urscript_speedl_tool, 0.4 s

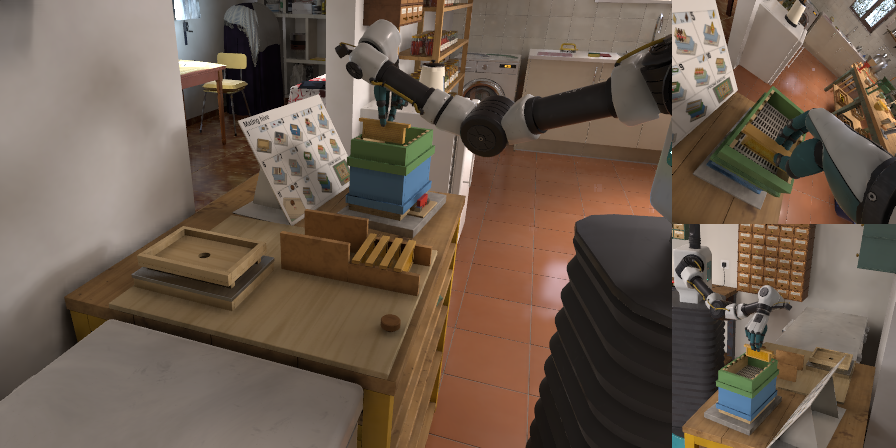R 127 298 1276, -1 100 0, 43 0 90, 10, tips 15 35 124, 24 61 125, 6 60 125, -10 43 56, -22 42 51. Base. Camera 572, 1 42 91, 100 -1 0

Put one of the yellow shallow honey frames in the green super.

speedl(in_tool([-0.002, 0.005, 0.081, 0.01, 0.01, -0.05]), a=5)
rq_move(255)
set_thumb([0.000, 0.000, 0.000])
set_index([0.000, 0.000, 0.000])
set_middle([0.000, 0.000, 0.000])
set_ring([0.000, 0.000, 0.000])
set_little([0.000, 0.000, 0.000])
set_base([0.000, 0.000, 0.000])
